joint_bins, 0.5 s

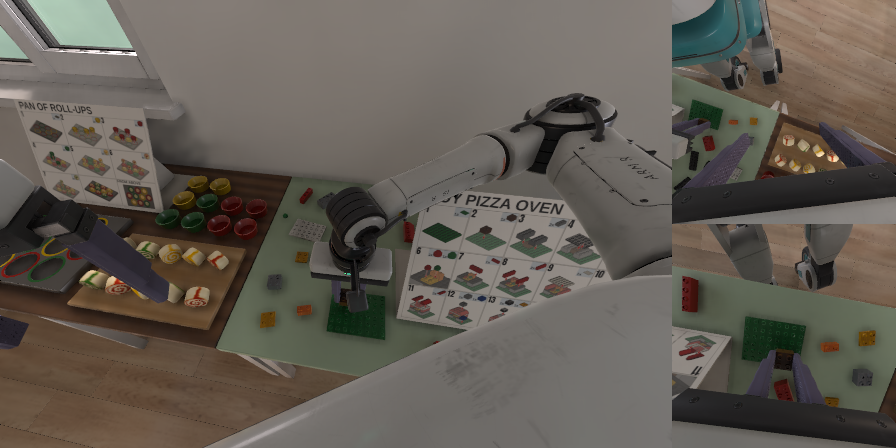R joints 87 36 -103 129 -101 80 -60, 314 -115 58, 0 0 -100, 46 89 0, 30. L joints 120 54 -90 127 -61 98 -105, 315 199 284, 0 0 -100, 0 100 0, 128. Torso joints 306. Base. Head -20 50. Camera 143 -26 530, 60 -22 -77, -34 -94 0

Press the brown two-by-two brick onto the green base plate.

122 130 121 134 117 124 134 38 129 128 128 127 129 129 128 255 126 128 128 128 128 128
